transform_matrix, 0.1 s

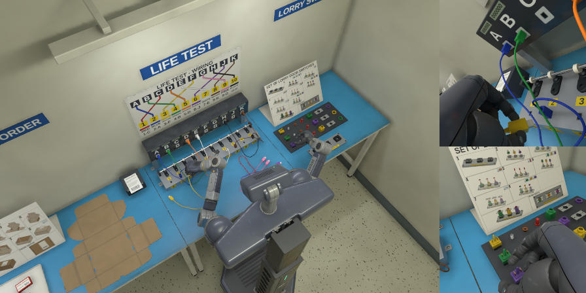R 395 -511 175, 50 41 -76, 64 -77 0, 12, tips 15 28 124, 15 66 125, 7 43 74, -10 40 66, -21 39 60. L 575 125 138, 12 39 -91, -74 -58 -34, 5, tips 16 -33 124, 16 -60 125, 7 -45 63, -10 -43 56, -21 -42 51. Base. Camera -351 401 1855, 48 -25 -84, -53 -85 -5
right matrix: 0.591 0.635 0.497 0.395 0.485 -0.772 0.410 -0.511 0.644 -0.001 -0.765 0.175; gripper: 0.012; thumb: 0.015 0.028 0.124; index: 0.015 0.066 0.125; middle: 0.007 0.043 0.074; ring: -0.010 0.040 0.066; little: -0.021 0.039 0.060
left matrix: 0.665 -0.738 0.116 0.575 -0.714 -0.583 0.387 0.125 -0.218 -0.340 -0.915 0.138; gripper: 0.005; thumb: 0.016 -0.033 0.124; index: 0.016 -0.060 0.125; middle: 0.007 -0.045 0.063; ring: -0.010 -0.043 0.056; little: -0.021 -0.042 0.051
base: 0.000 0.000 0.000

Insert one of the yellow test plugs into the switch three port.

right matrix: 0.591 0.635 0.497 0.395 0.486 -0.772 0.409 -0.511 0.644 -0.001 -0.765 0.175; gripper: 0.011; thumb: 0.014 0.029 0.124; middle: 0.006 0.043 0.074
left matrix: 0.519 -0.853 0.054 0.584 -0.757 -0.429 0.493 0.099 -0.397 -0.297 -0.868 0.139; gripper: 0.000; thumb: 0.016 -0.040 0.122; index: 0.017 -0.053 0.123; ring: -0.010 -0.042 0.056; little: -0.022 -0.042 0.051
